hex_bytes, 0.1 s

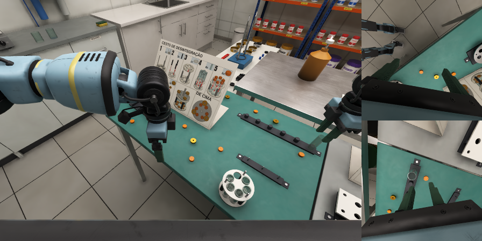R 507 438 342, 0 100 -1, -16 -1 -99, 36. L -59 411 290, 1 100 0, 1 0 100, 110. Base. Head 0 47. Camera 561, 0 73 68, 100 0 0

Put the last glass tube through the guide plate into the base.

86F7AF818800800800ABE800800800800800800000800800800800800
